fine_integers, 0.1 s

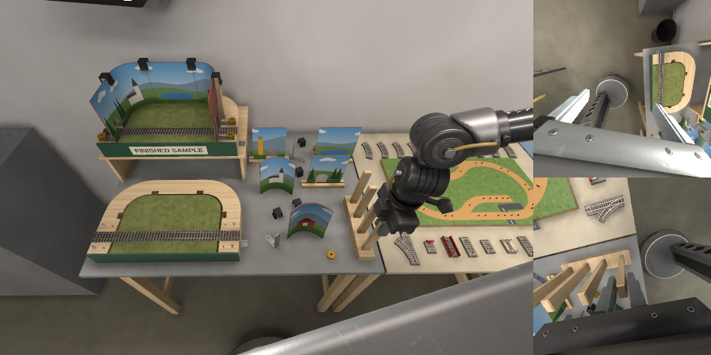R 340 -382 172, 0 1 -100, -97 25 0, 20. L 330 401 498, 0 -1 -100, 82 -57 0, 110. Base. Head -15 52. Camera 123 -19 767, 60 -16 -79, -26 -97 0
34026,-38243,17221,-19227,24822,94,1982,32996,40054,49773,27834,14508,-91,11000,0,0,0,-2623,9069

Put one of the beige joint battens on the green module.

34051,-38269,17244,-19211,24821,88,0,32990,40032,49784,27835,14508,-92,11000,0,0,0,-2623,9069
